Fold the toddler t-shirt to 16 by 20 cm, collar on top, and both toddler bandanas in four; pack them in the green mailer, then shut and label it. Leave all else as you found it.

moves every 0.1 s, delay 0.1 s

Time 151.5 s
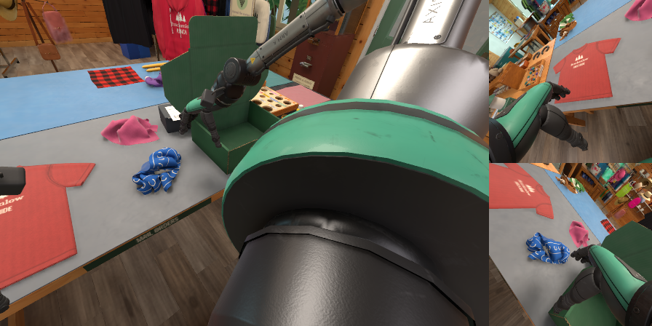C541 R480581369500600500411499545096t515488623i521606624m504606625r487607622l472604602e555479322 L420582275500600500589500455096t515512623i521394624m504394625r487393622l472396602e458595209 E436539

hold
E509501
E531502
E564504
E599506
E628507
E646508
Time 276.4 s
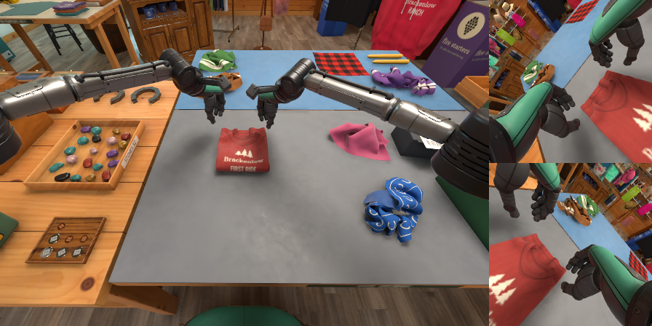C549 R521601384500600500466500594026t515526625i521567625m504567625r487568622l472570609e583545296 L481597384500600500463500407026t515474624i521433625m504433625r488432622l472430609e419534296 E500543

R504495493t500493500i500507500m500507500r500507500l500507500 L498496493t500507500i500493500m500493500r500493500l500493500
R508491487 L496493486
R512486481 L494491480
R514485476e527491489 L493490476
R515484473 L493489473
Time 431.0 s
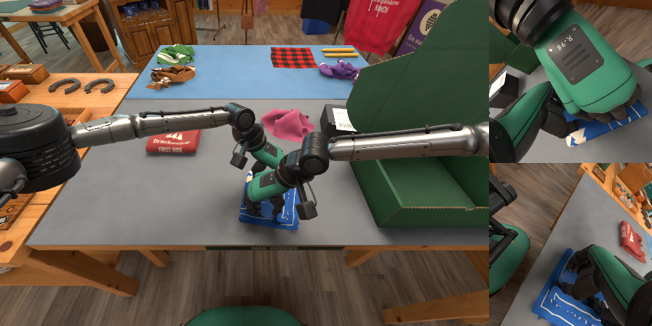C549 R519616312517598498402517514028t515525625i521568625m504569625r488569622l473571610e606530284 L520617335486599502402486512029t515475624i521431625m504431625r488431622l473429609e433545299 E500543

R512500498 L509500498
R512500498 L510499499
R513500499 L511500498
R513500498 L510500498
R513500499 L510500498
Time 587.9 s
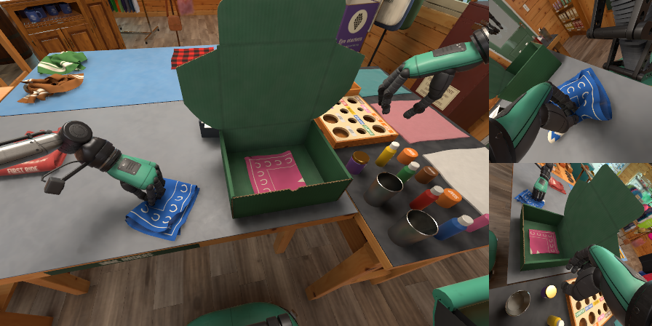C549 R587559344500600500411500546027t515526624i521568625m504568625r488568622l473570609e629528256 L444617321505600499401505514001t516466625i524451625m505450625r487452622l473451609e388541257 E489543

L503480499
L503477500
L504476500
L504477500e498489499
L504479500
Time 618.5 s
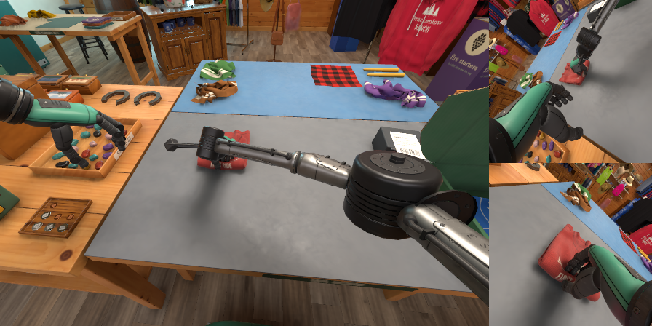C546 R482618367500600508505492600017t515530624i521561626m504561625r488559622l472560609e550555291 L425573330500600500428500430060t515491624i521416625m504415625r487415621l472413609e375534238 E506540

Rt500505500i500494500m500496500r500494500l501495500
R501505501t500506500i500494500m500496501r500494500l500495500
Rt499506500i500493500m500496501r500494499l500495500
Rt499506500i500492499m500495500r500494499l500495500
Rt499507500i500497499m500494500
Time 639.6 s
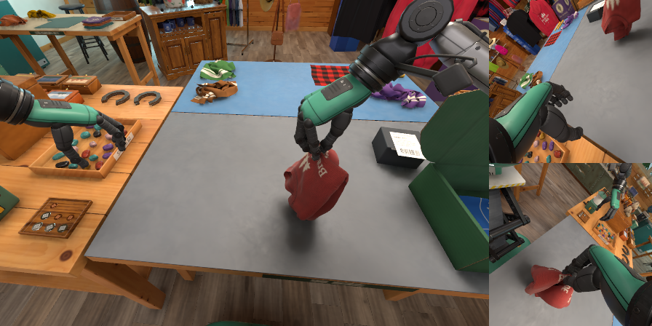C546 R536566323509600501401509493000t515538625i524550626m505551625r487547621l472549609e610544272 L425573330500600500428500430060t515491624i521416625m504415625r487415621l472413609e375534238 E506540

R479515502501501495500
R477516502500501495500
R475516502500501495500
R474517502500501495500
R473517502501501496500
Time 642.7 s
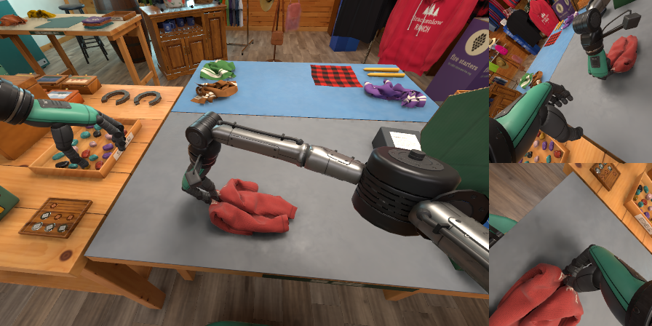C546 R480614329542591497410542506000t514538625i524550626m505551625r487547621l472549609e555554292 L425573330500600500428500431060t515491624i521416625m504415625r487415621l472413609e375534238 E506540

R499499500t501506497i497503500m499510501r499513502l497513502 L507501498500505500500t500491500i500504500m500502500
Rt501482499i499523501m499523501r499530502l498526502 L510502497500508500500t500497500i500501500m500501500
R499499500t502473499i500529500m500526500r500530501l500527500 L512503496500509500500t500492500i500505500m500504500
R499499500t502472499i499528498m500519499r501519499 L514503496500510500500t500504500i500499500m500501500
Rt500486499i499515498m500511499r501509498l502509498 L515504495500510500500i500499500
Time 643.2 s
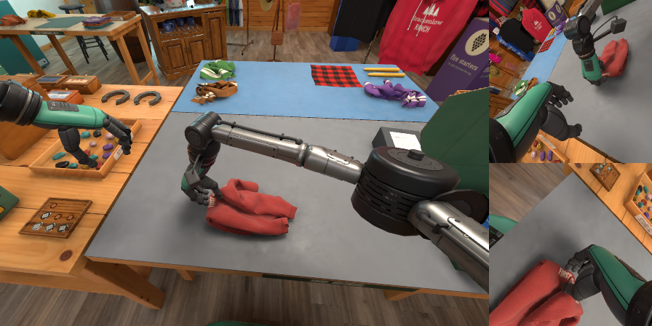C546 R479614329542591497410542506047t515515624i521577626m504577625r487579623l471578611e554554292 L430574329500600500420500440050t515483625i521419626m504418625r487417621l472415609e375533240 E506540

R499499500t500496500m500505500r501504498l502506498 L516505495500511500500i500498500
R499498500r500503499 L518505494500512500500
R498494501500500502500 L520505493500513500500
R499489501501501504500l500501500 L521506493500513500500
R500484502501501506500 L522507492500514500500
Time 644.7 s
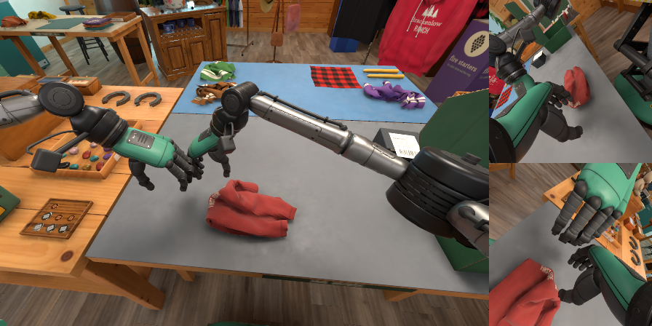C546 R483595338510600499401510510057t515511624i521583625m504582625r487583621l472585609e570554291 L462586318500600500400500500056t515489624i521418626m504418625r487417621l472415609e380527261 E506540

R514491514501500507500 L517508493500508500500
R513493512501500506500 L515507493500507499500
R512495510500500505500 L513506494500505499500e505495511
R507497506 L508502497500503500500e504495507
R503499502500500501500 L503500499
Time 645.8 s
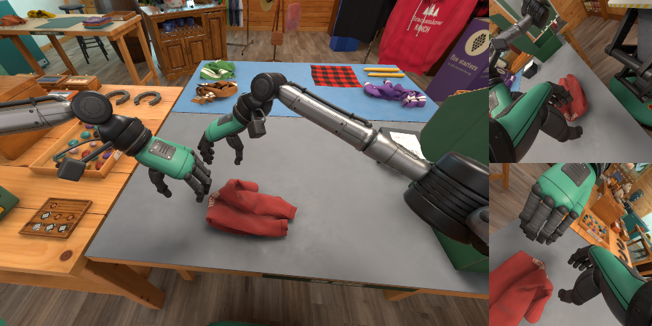C546 R489591343500600500401500510057t515511624i521583625m504582625r487583621l472585609e575555289 L469589314500600500401500510056t515489624i521418626m504418625r487417621l472415609e383525267 E506540

L501499500
hold
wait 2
R503503497500498500500t500506500i500494500m500494500r500494500l500494500
R506506493500495500500t500511500i500489500m500489500r500489500l500489500
R510510490500492500500t500502500i500499500m500499500r500494500l500495500
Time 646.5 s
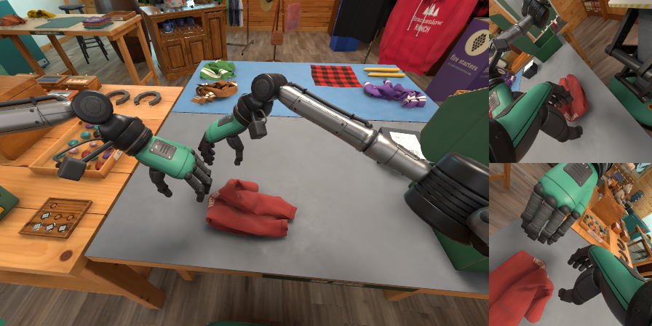C546 R490593342500600500400500507046t515516625i521577625m504577625r487577622l472579609e576556289 L469589315500600500401500510056t515489624i521418626m504418625r487417621l472415609e383525267 E506540

R510513489500490500500t501510498i500495499m500498499r500495500l500496500
R510516490500489500500t500502500i500496500m500496500r500497500l500497500
R509518491500488500500t500503500i500496500m500495500
R507520493500489500500t500501501i500497501m500496501r500498500e502505498
R504521494500492500500t500508499i500497500m500499500
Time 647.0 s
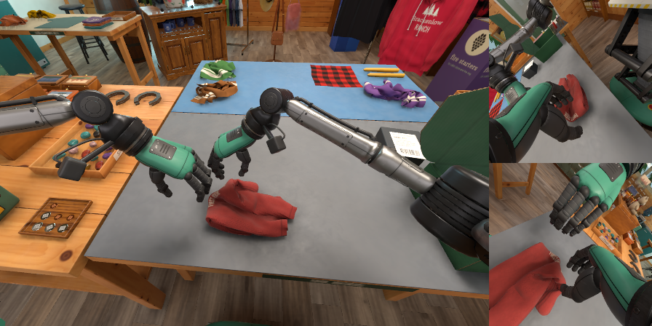C546 R494601338500600500401500488036t515521624i521572625m504572625r487571622l472573609e578559287 L469589314500600500401500510056t515489624i521418626m504418625r487417621l472415609e383525267 E506540

R503522497500495500500t500501500i500498500m500499500
R502522498t500499500
R501520499t500498501
R500516499t500499500
R500509499
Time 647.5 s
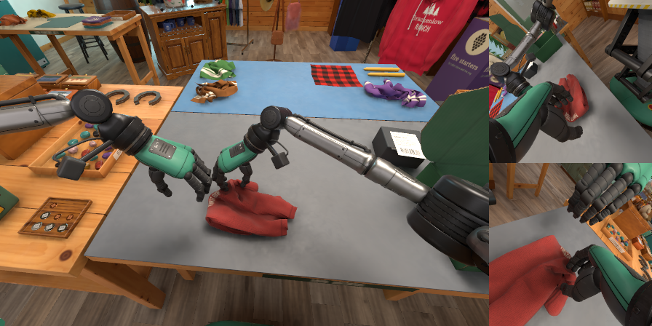C546 R495611337500600500401500484032t515523624i521570625m504571625r487571622l472573609e578563285 L469589314500600500401500510056t515489624i521418626m504418625r487417621l472415609e383525267 E506540

hold
R500500500
R500500500
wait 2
R500500499t500504500i500495500m500495500r500495500l500495500
R500500498
R500500498t500504500i500495500m500495500r500495500l500495500
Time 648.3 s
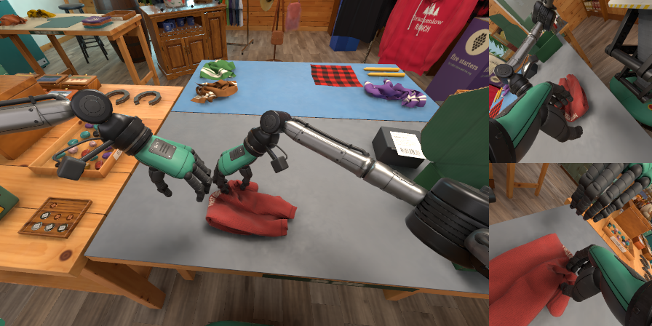C546 R495612336500600500401500484025t515526624i521566625m504567625r487566622l472569609e578564285 L469589314500600500401500510056t515489624i521418626m504418625r487417621l472415609e383525267 E506540

R499500498t500504500i500495500m500495500r500495500l500495500
R499500498i500495500m500495500r500495500l500495500
R499500498t500503500i500495500m500495500r500495500l500495500
R500500498t500504500i500495500m500495500r500495500l500495500
R500500498i500495500m500495500r500495500l500495500
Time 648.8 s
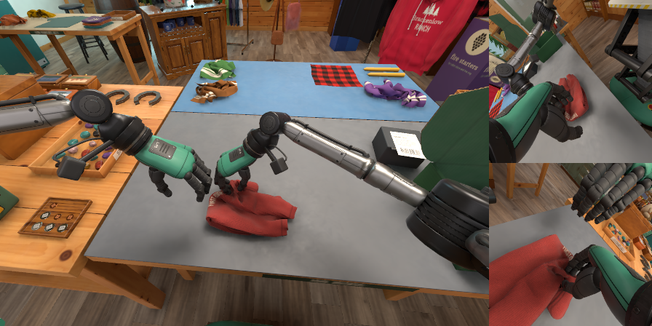C546 R495612335500600500401500484014t515531624i521559626m504560625r487560622l472562609e578564284 L469589314500600500401500510056t515489624i521418626m504418625r487417621l472415609e383525267 E506540

Rt500504500i500494500m500495500r500495500l500495500
Rt500504500i500494500m500494500r500495500l500495500
Rt500504500i500494500m500494500r500495500l500495500
Rt500504500i500494499m500494500r500495500l501494500
Rt500504500i500493498m500494499r500494500l501494500
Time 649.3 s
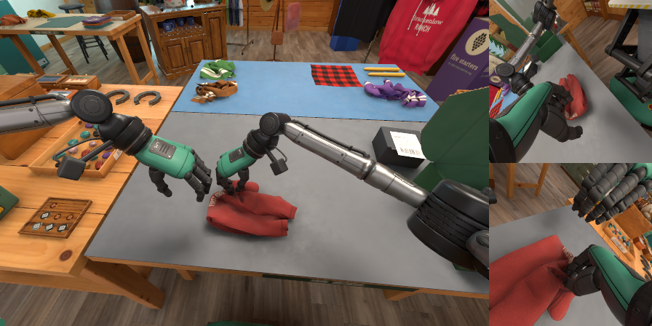C546 R495612335500600500401500484001t515536624i521552626m504551626r487552622l472554609e578564284 L469589314500600500401500510056t515489624i521418626m504418625r487417621l472415609e383525267 E506540

Rt500505500r500495500l500495500
Rt500507500
Rt500508499m500498500
Rt500511496i499494498m500497499
Rt501520492i498488495m501494497
Rt502527488i498484493m501492496
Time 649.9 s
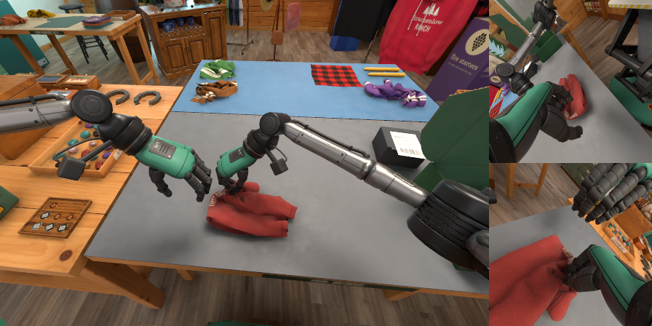C546 R495612335500600500401500484000t515537625i521551626m504547625r487547622l472549609e578564284 L469589314500600500401500510056t515489624i521418626m504418625r487417621l472415609e383525267 E506540

hold
Rt503526489
hold
R499498501500502500500
R498495503500503500500
R496492506500505500500
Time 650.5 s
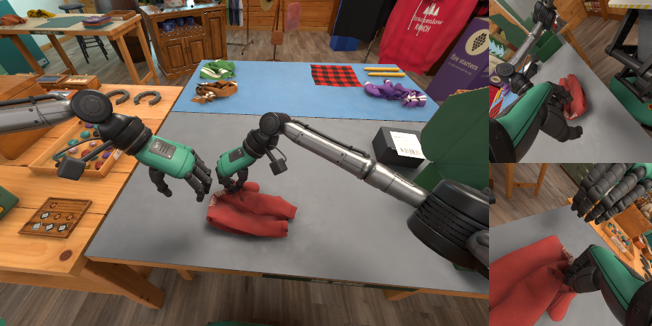C546 R494611335500600500401500486000t514538625i518551626m504547625r487547622l472549609e578564285 L469589314500600500401500510056t515489624i521418626m504418625r487417621l472415609e383525267 E506540

R495490508500506500500
R494491510500507500500
R494493511500507500500
R495497513500508500500
R495499514500508500500
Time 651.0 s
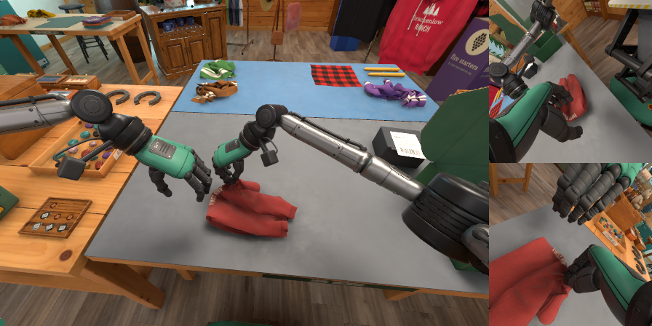C546 R492608341500600500400500500000t514538625i518551626m504546625r487547622l472549609e575562286 L469589314500600500401500510056t515489624i521418626m504418625r487417621l472415609e383525267 E506540

R495500514500507500500
R495499514500507500500
R496499513501506500500
R496499512501505500500
R498500508501503500500
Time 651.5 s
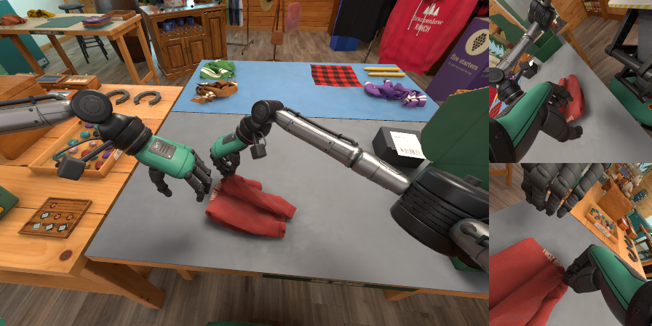C546 R489608348500600500400500510000t514538625i518551626m504546625r487547622l472549609e571561288 L469589314500600500401500510056t515489624i521418626m504418625r487417621l472415609e383525267 E506540

hold
hold
hold
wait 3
L504504503500502499500t500498500r500503500l500503500
R500499500 L509509506500505498500t500493500i500503500m500502500
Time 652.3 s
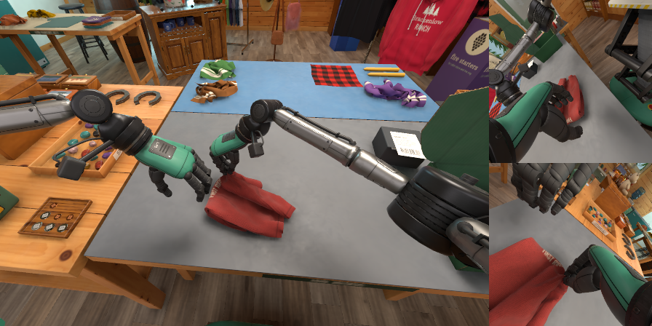C546 R489608348500600500401500510000t514538625i518551626m504546625r487547622l472549609e571561288 L470590315501600500401501512055t515488624i521418626m504418625r487419621l472417610e383525268 E506540

L514514509500507498500t500498500i500502500r500502500l500501500
L516517510499508498500t500495500i500503500l500501500
L515521510499509497500t500501500i500501500m500502500
L514523509500509497500
L511525507500509497500e515508519
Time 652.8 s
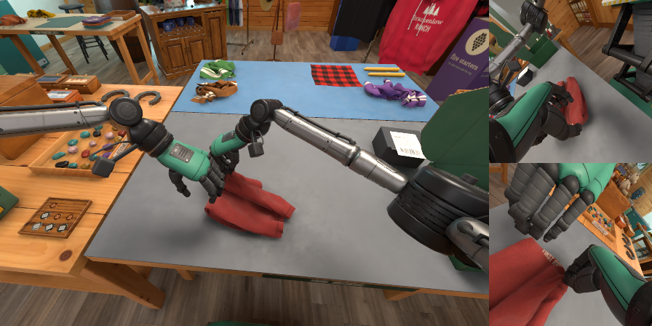C546 R489608348500600500401500510000t514538625i518551626m504546625r487547622l472549609e571561288 L478600320505600498404505527049t515485624i521420626m504421625r487420621l472418610e391527279 E506540

L508526505500508497500e514508516
L504527503500505498500
L502528501
L501527500
L501525501
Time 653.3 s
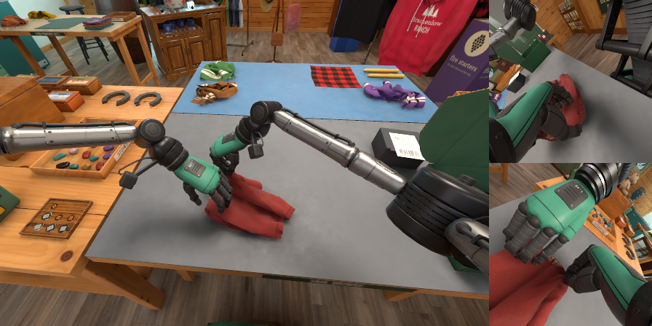C546 R489609349500600500401500510000t514538625i518551626m504546625r487547622l472549609e570561288 L480614321507600498406507532050t515485624i521420626m504421625r487420621l472418610e396533285 E506540

L501521501
L501518500
L500510500
hold
L499503499m500499501r500500501
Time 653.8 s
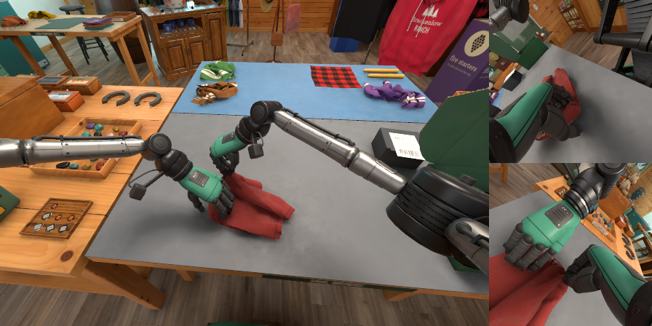C546 R489608349500600501401500510000t514538625i518551626m504546625r487547622l472549609e570561288 L480619322508600498406508532049t515485624i521421626m504421625r487420621l472418610e397536286 E506540

hold
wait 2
L500503499t500495500i500505500m500504501r500505500l500504500
L501503499
L502503498i500505500m500504501r500506500
L502503498t500496500i500506500m500505500r500506500l500504500
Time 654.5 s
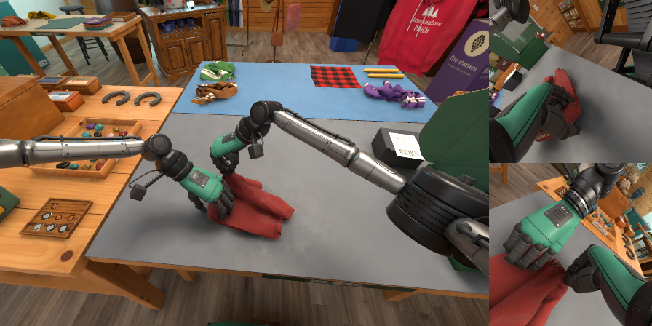C546 R489609349500600500401500510000t514538625i518551626m504546625r487547622l472549609e570561288 L481619321508600498406508532041t515481625i521425626m504425625r487424622l472422610e397536286 E506540

L502503498t500496500i500506500m500504500r500506500
L502503499t500496500i500506500m500504501r500506500l500504500
L502503499t500496500i500506500m500504501r500506500l500504500e504497505
L502503499t500495500i500506500m500504501r500506500l500504500
L502504499t500495500i500507500m500504501r500506500l500505500
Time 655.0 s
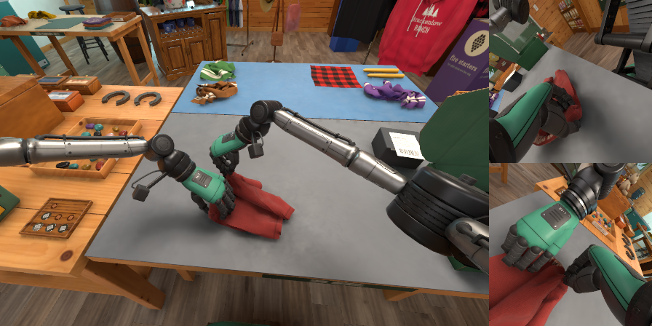C546 R489608348500600500401500510000t514538625i518551626m504546625r487547622l472549609e571561288 L482619321508600498406508533028t515476625i521432626m504432625r487433622l472428610e398535287 E506540

L502503499t500495500i500507500m500504501r500506499l500505500
L502504498t500495500i500508500m500504501r500506499l500505500
L501504499t500494499i500508499m500504500r500506500l500506500
L501504499t500494500i500509499m500504501r500505500l500506500
L502504499t500494500i500509499m500504501r500505500l500506500
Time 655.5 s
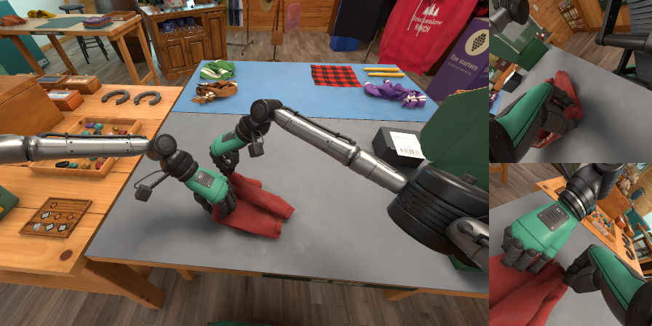C546 R489608348500600501401500510000t514538625i518551626m504546625r487547622l472549609e571561288 L484619320508600498406508532016t515470625i521440626m504439625r487440622l472437610e399535288 E506540

L502504498t500494500i500508499m500504501r500506500l501506500
L501504498t500491499i499509498m500504500r500506500l501506500
L500504499t501496499i499503499m500504501r500506500l500506500
Lm500504501r500507499l500506500
Lt501493498i500504499m500499500r500505499
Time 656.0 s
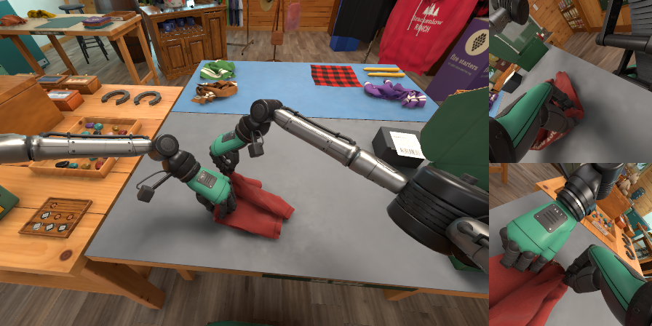C546 R489608348500600501401500510000t514538625i518551626m504546625r487547622l472549609e571561288 L485618320508600498406508532011t514471626i521445626m504444625r487449622l472447610e399535288 E506540

Lt502483496i500508498m500500499
Lt503475492i499512495m500503498
Lt504471489i498515493m500505498
Lr501504498
Li499515494
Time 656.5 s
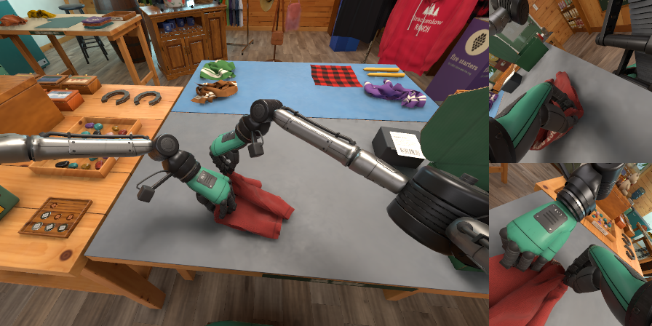C546 R489608348500600501401500510000t514538625i518551626m504546625r487547622l472549609e571561288 L485618320507600498406508532006t514466625i521446626m504444624r487450622l472448610e399535288 E506540

Lt504474490
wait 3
R500498501 L499500499499499501500
R501496501 L499495499499498502500
R502493501 L500490498500497502500
R502492501 L501485498500496502500l500501500
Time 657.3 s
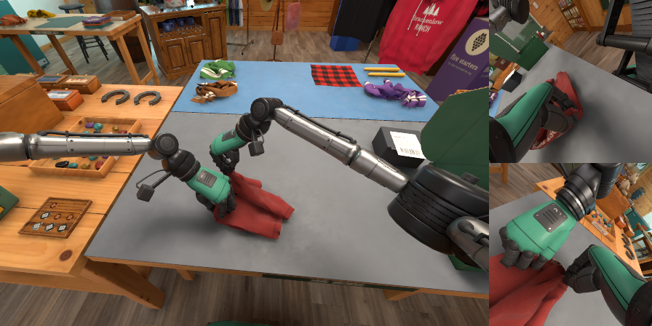C546 R490606348500600500401500510000t514538625i518551626m504546625r487547622l472549609e571560288 L485617319506600498405506530005t514465625i521446626m504445624r487450622l472448610e399533287 E506540

R502491500 L502482497500495501500
R503491500 L502481497500495501500
R504490499 L502480496501495502500e495486495
R504490499 L503480496501495502500e498484497
R504489499 L504480496500495502500
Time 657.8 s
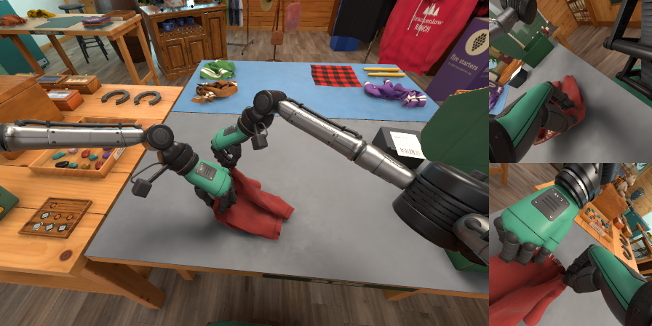C546 R491602348500600500401500510000t514538625i518551626m504546625r487547622l472549609e573559288 L486607318503600500403503522005t514465625i521446626m504445624r487450622l472449610e396527285 E506540

R503490499 L505481495500496502500
R503491498 L506483495500496502500
R503492498 L506485495500496501500
R502493498e505495501 L506487495500496501500
R502495499 L505489496
